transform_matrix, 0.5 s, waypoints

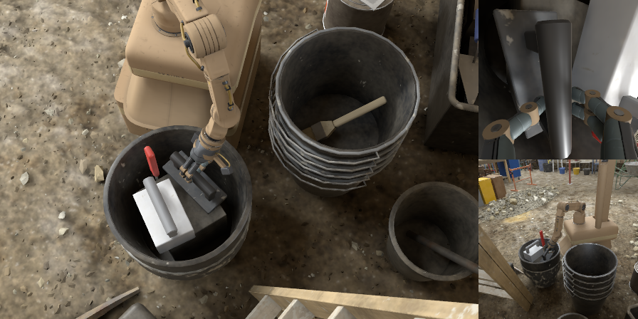R 395 121 336, 41 -30 -86, 72 -47 50, 21, tips 0 -18 121, 10 17 122, -10 18 122. Camera 905 371 1817, -36 -9 -93, -23 97 -1
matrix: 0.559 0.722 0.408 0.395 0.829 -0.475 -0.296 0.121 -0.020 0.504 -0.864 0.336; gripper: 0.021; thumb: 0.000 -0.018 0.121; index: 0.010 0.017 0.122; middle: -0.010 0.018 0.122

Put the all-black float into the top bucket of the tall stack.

matrix: 0.559 0.721 0.409 0.396 0.829 -0.475 -0.296 0.133 -0.019 0.504 -0.863 0.369; gripper: 0.006; thumb: 0.000 0.009 0.106; index: 0.010 -0.004 0.113; middle: -0.010 -0.004 0.113
